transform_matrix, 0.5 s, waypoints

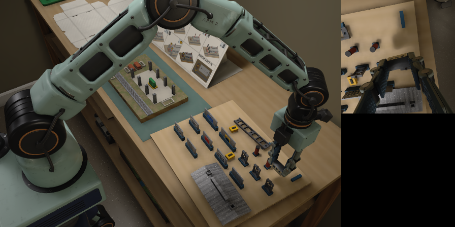R 547 -250 110, 0 0 -100, 0 -100 0, 36. Base. Camera 22 -524 871, 37 58 -73, 83 -55 -2
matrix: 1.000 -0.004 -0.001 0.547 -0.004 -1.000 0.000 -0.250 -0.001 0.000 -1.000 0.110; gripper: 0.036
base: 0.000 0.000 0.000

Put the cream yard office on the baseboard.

matrix: 0.828 -0.561 0.000 0.518 -0.561 -0.828 0.003 -0.083 -0.002 -0.002 -1.000 0.123; gripper: 0.000
